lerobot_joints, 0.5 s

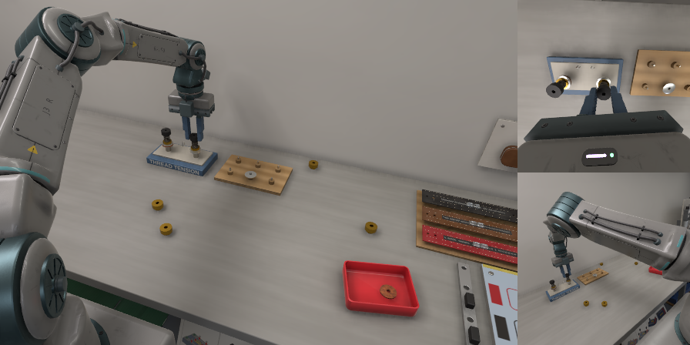R joints -31 65 -44 62 43 69 163, 710 125 916, -1 0 -100, 12 -99 0, 24. Torso joints 556. Base. Camera -73 -326 1435, 77 26 -58, 33 -94 3
{"j1.pos": -31.1, "j2.pos": 64.8, "j3.pos": -44.4, "j4.pos": 62.0, "j5.pos": 42.9, "j6.pos": 68.7, "j7.pos": 162.6, "grip.pos": 22, "t1.pos": 556.4, "forward.pos": 0.0, "left.pos": 0.0, "turn_left.pos": 0.0}

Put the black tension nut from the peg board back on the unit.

{"j1.pos": -31.2, "j2.pos": 64.8, "j3.pos": -44.4, "j4.pos": 62.0, "j5.pos": 42.8, "j6.pos": 68.7, "j7.pos": 162.6, "grip.pos": 38, "t1.pos": 556.3, "forward.pos": 0.0, "left.pos": 0.0, "turn_left.pos": 0.0}
